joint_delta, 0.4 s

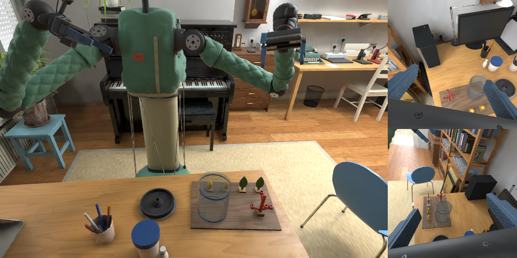R joints 58 39 -26 131 -90 69 -20, 608 -57 685, 26 89 -37, 91 -11 39, 110. L joints 13 63 31 129 -103 88 -2, 601 536 641, 79 -21 -58, -40 -89 -22, 110. Torso joints 792. Camera 1322 226 840, -84 2 -55, 2 100 2

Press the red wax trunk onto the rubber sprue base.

L446485445499419505568500
